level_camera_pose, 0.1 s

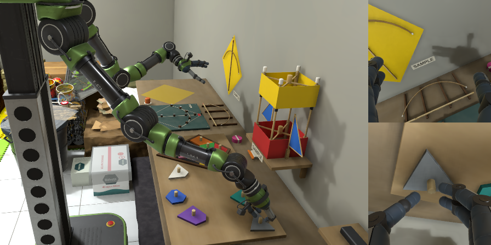R 297 805 902, 31 91 27, -65 0 76, 26, tips 0 -22 145, 12 21 147, -12 21 147. L 131 582 1789, 94 35 0, -14 36 -92, 126, tips 0 75 145, 12 -74 147, -12 -74 147. Base. Camera 866, 1 45 89, 100 -3 0
R574701475531591527435500576026t500500500i500500500m500500500 L533646697594535500486536408126t500500500i500500500m500500500 B500500500

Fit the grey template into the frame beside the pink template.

R574705475531591527435500576018t500504500i500495500m500495500
